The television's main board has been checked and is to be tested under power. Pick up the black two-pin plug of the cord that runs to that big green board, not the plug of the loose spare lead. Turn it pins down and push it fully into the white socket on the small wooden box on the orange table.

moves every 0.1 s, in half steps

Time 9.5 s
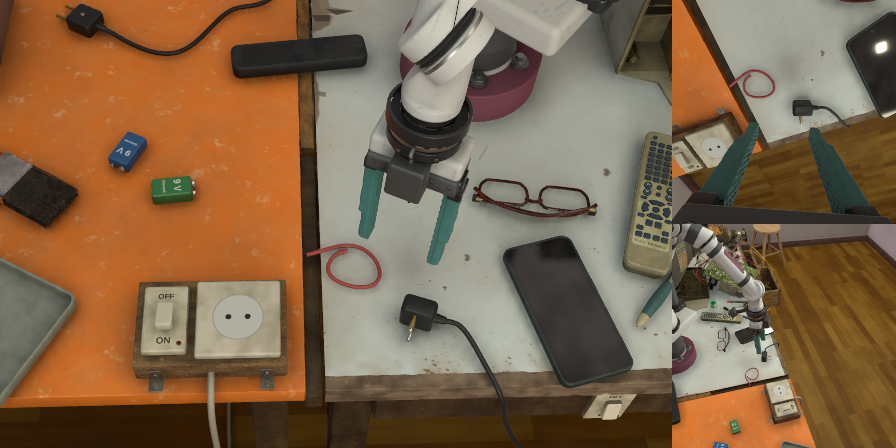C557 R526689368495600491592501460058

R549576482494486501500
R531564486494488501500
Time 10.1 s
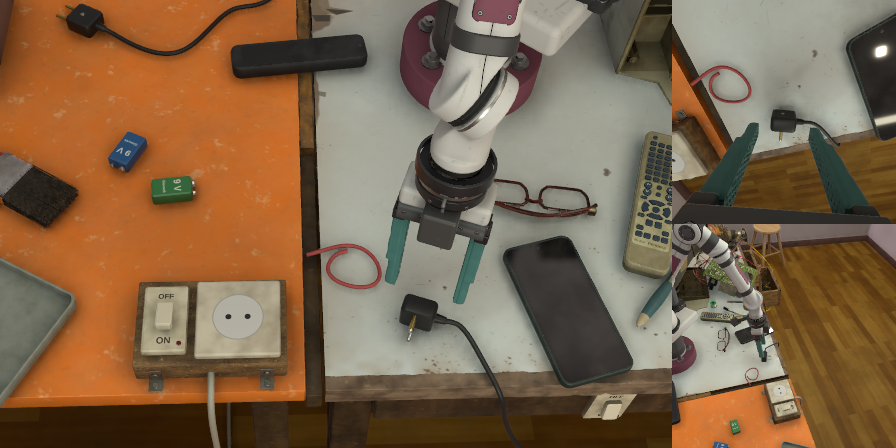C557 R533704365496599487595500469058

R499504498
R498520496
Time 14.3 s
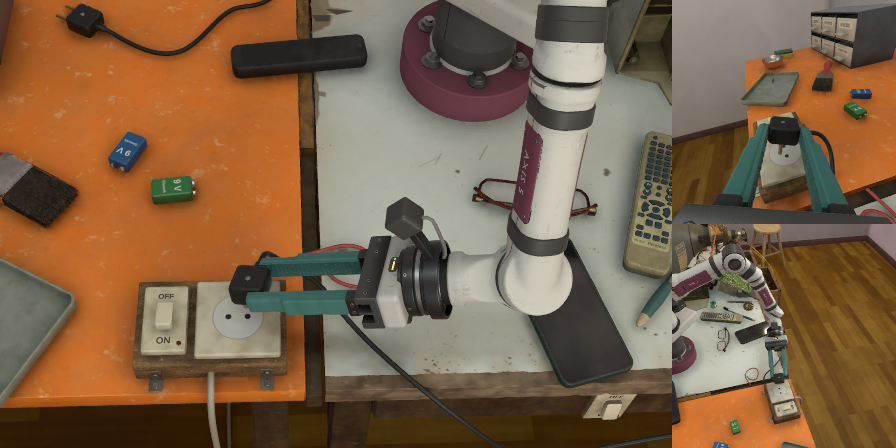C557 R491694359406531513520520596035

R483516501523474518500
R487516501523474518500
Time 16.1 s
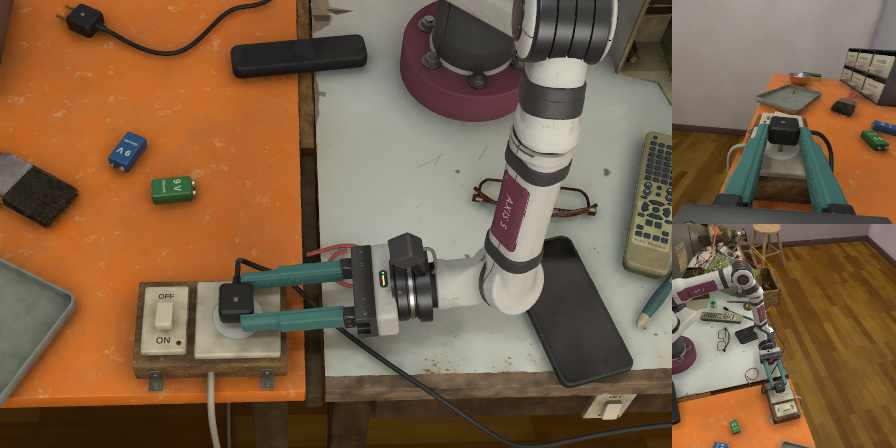C557 R488703359401514495495500600035

R500522500
R498520501500500496500
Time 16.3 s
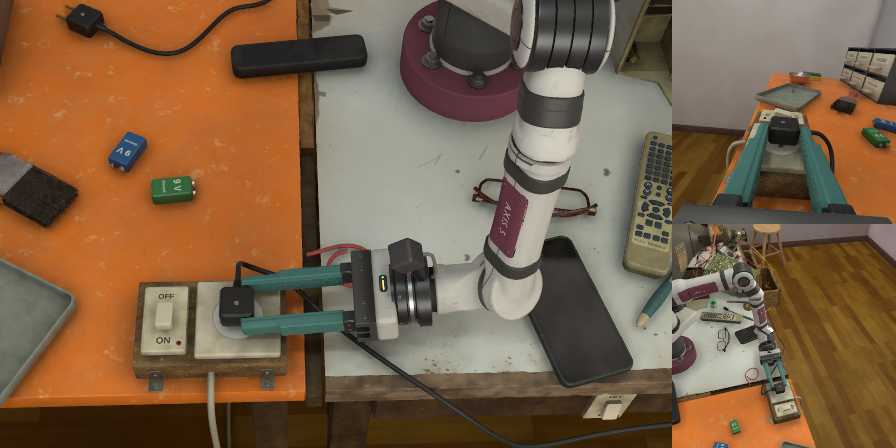C557 R488704359401513496496500600035

R498520501501498493500
R498520501502498490500
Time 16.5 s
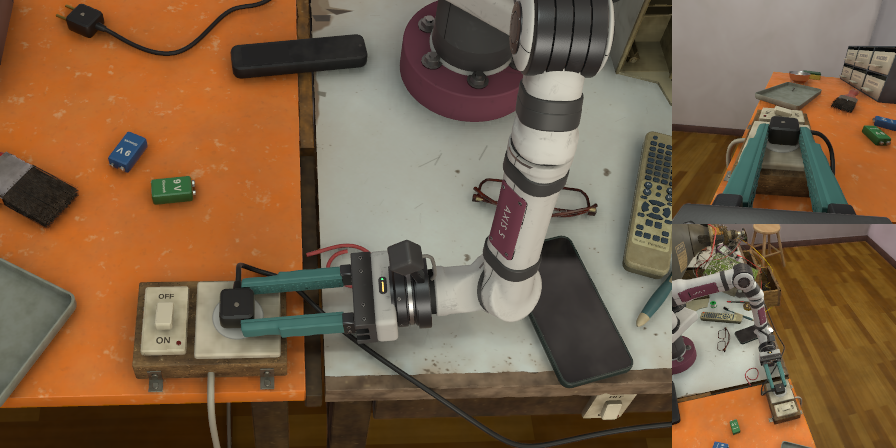C557 R488705359401514495495500600035

R498520501502500490500
R498520501
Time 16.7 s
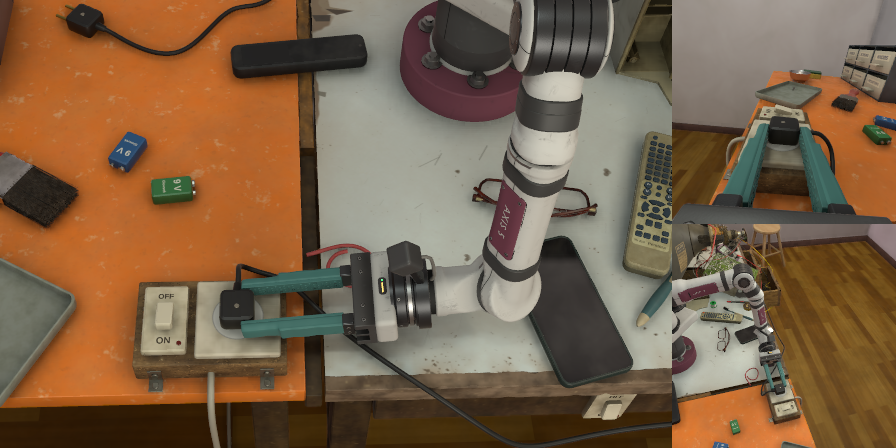C557 R488705359401514496495500600035

hold
hold
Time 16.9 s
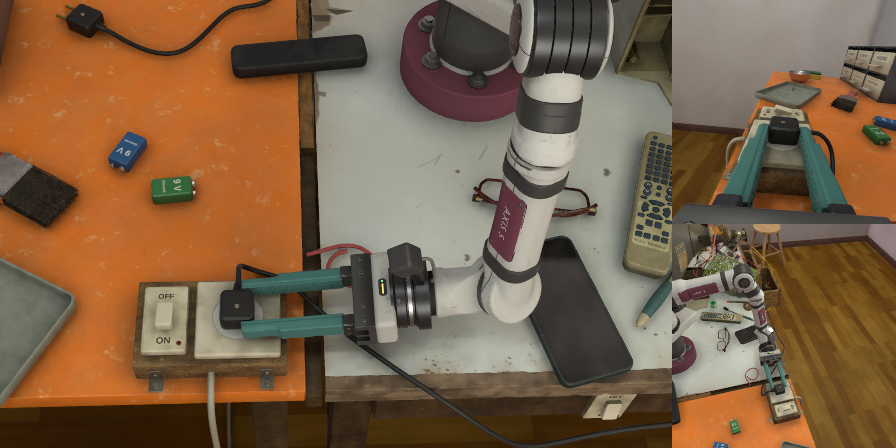C557 R488705359401514496496499600035

R498512501499498494500
R498504501498498496500
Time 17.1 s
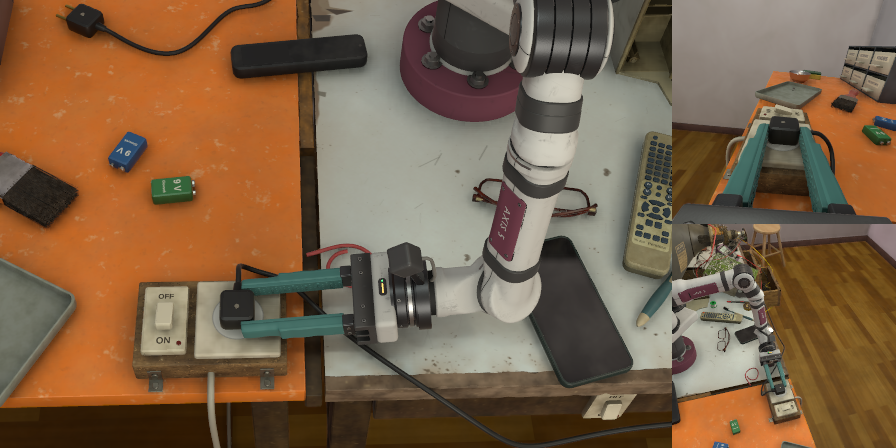C557 R488705359401514495495499600035

R500500500499498498500
R500498500
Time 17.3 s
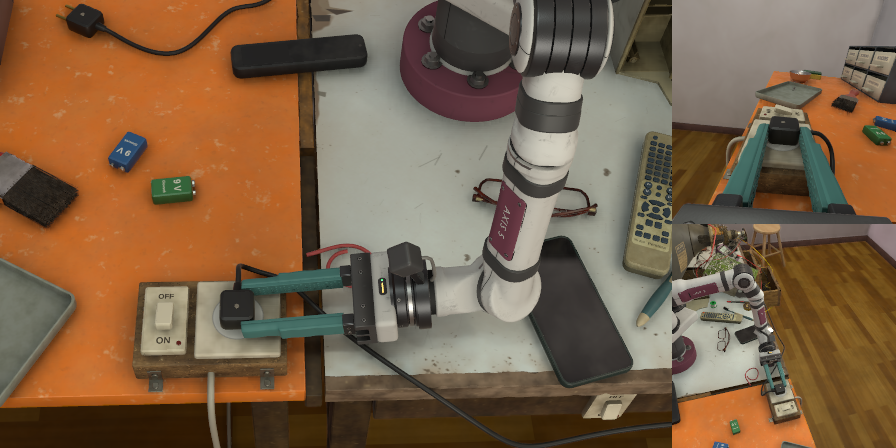C557 R488705359401514495495499600035

hold
hold
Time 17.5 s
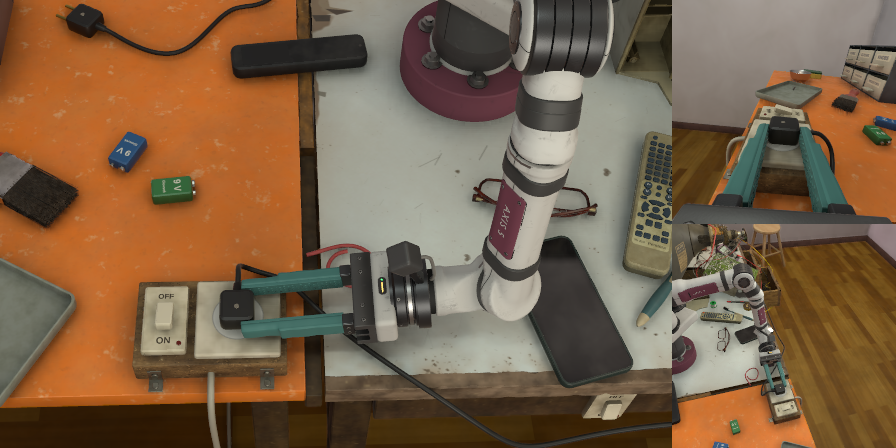C557 R488705359401514495495499600035

R500498500498500501519
hold
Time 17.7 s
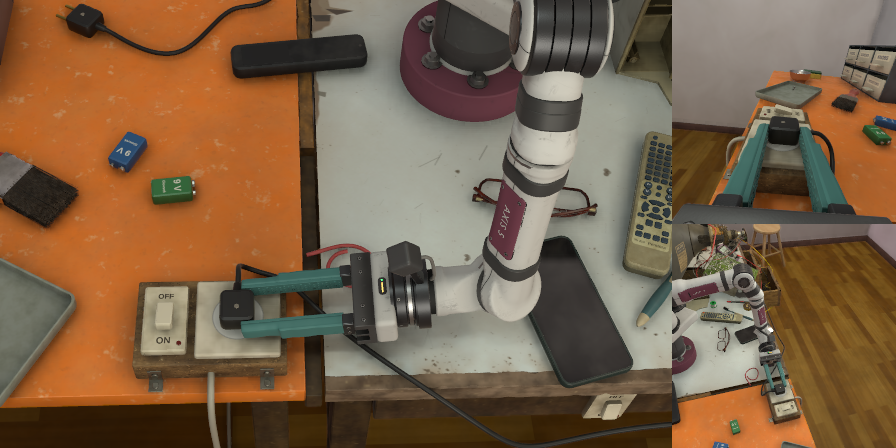C557 R488705359401514495495500600035

hold
hold
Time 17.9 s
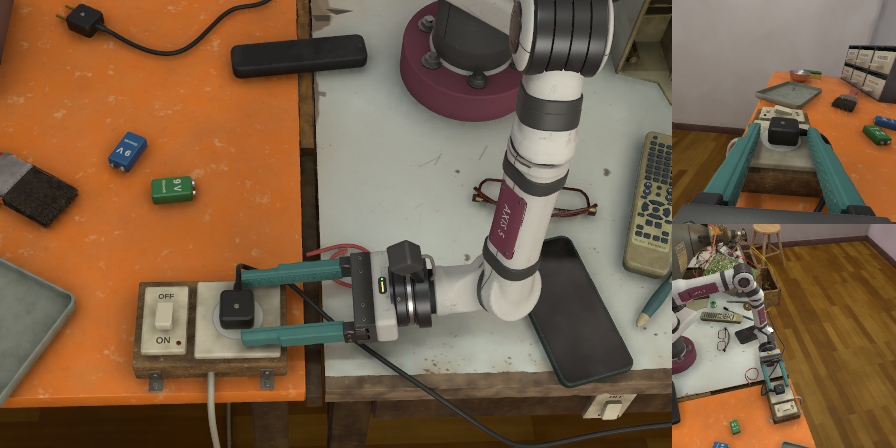C557 R488705359401514495495500600054

hold
hold
R504488500500500500510
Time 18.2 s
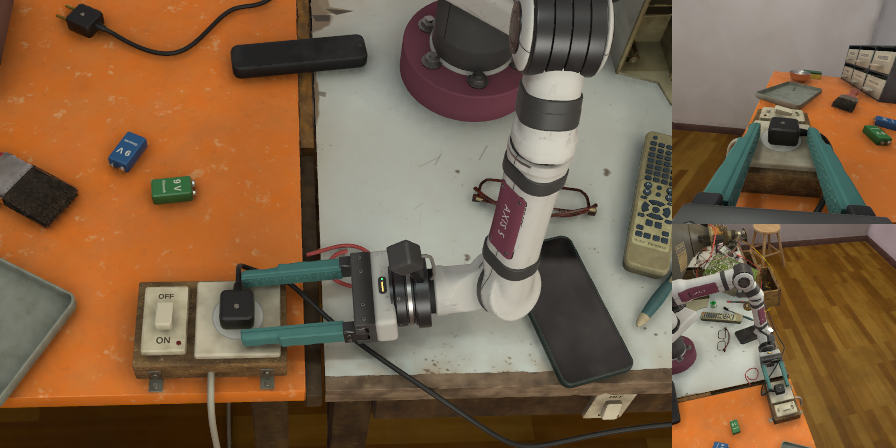C557 R488705359401514495495500600054

R516470502
R531446501500500500516
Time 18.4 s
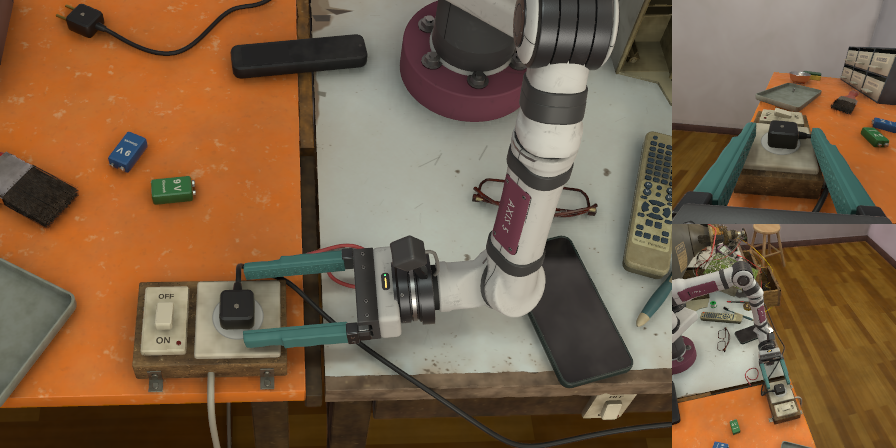C557 R489702359401514495495500600064

R542422501
R545418502
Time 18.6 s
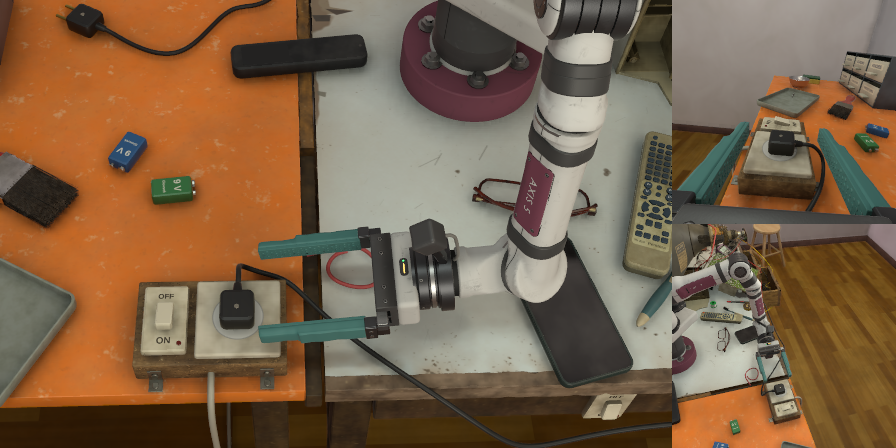C557 R494695359401514495495500600080

R537430503
R523454503
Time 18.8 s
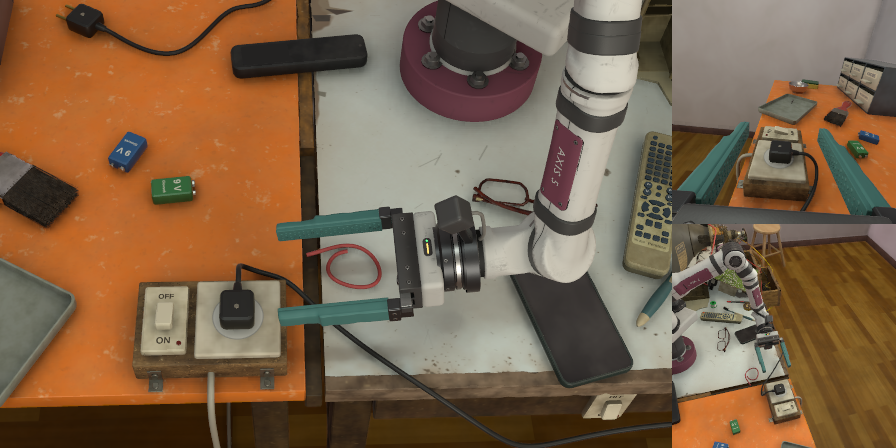C557 R498687360401515495495500600080

hold
R502494499
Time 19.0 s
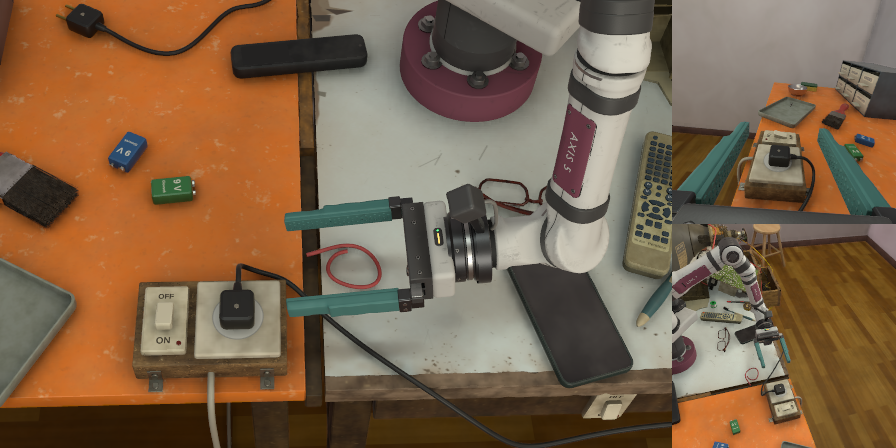C557 R499685360401514495495500600080

hold
hold
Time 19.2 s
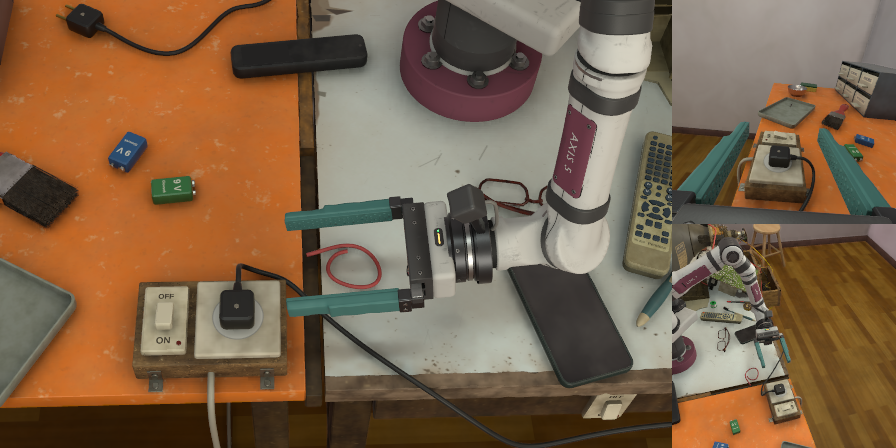C557 R499685360401514495495500600080

hold
hold
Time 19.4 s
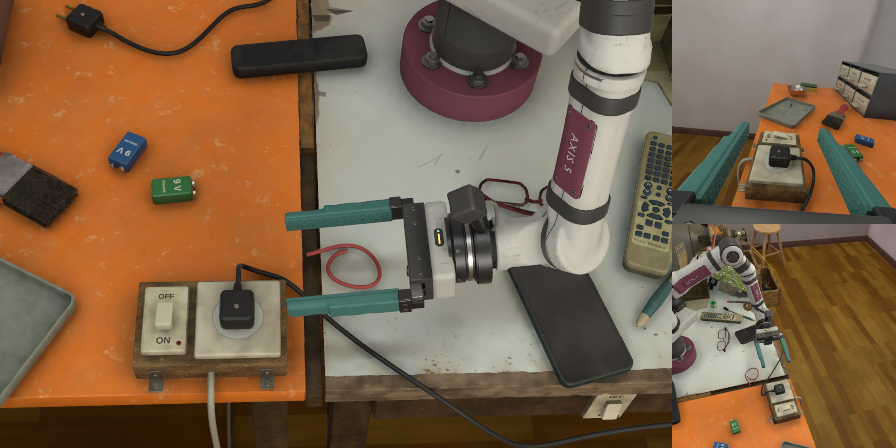C557 R499685360401514495495500600080

hold
hold
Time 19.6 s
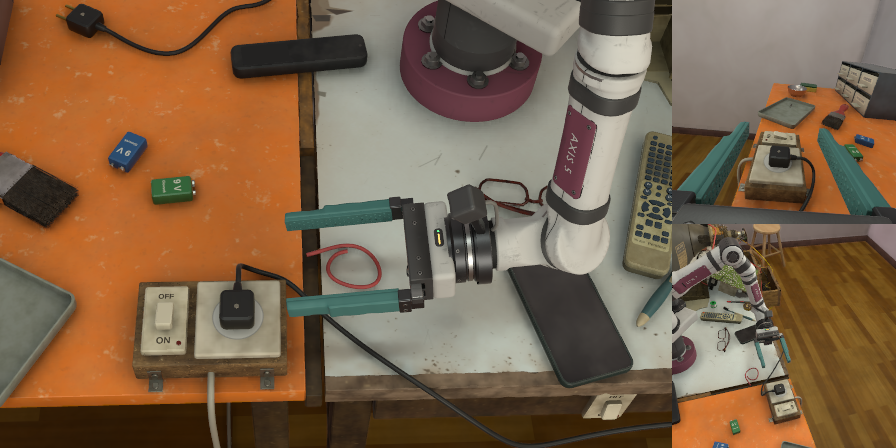C557 R499685360401514495495500600080

hold
hold
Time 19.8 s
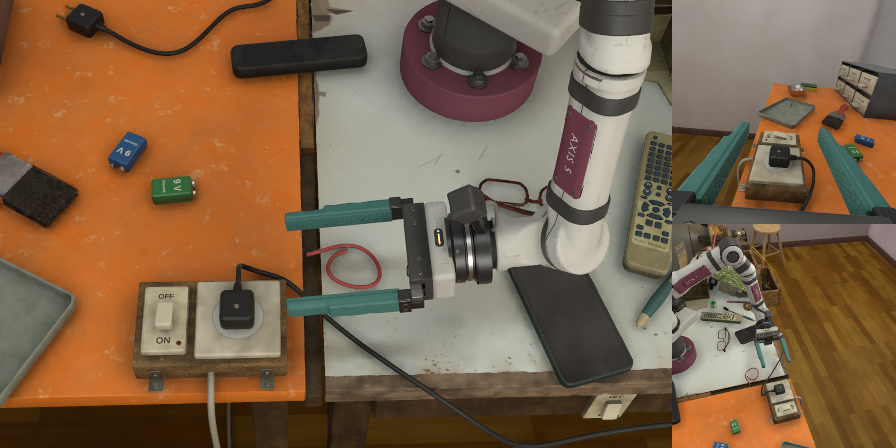C557 R499685360401514495495500600080

done
